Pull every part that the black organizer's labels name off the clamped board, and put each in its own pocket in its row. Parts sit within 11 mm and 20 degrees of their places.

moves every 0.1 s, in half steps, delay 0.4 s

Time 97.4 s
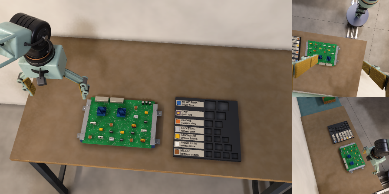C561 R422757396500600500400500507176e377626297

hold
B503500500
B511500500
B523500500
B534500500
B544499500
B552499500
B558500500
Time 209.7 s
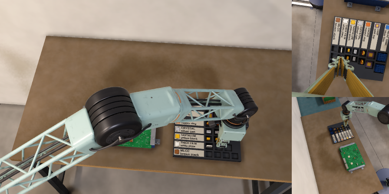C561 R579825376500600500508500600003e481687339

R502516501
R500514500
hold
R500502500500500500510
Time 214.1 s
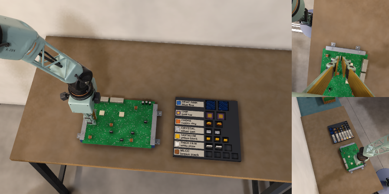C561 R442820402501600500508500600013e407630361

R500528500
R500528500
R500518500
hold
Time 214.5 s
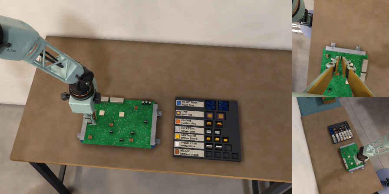C561 R442820402500600500508500600013e407630361

hold
R498498499500500500487
hold
hold
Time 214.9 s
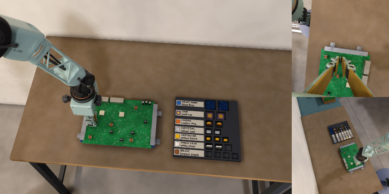C561 R442825402500600500508500600013e410634364

hold
hold
hold
hold
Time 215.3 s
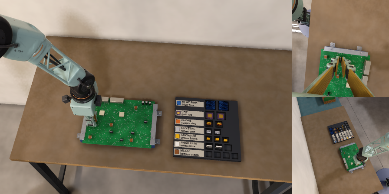C561 R442825402500600500508500600007e410634364

R500492500
R500482500
R502470501
R509462499
R534460493
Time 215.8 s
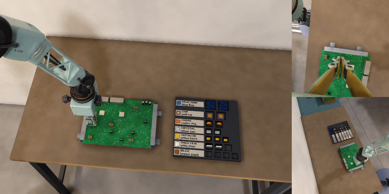C561 R442825402500600500508500600003e410634364

R561468489
R590484484
R606498482
R613504479
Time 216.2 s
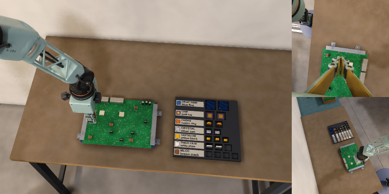C561 R443818401500600500508500600003e407630360

R613504479
R613504479
R613504479
R613504479
